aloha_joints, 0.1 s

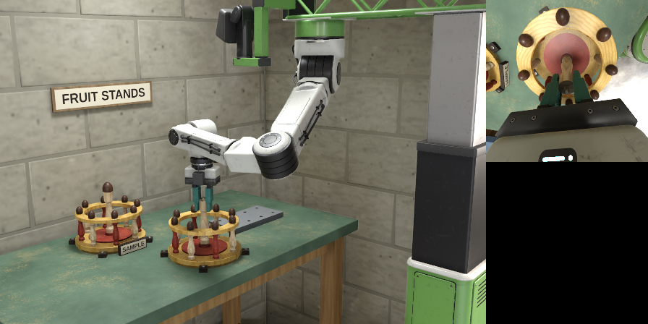R joints -114 62 98 117 -61 -96 -123, 560 258 154, 0 0 -100, -87 -49 0, 26. Torso joints 591. Base. Camera -599 1311 625, 67 -71 -21, -73 -68 -1
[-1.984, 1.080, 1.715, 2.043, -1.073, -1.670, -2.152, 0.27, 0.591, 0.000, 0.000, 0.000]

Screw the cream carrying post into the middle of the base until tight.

[-1.961, 1.160, 1.767, 2.040, -1.122, -1.590, -1.798, 0.00, 0.591, 0.000, 0.000, 0.000]
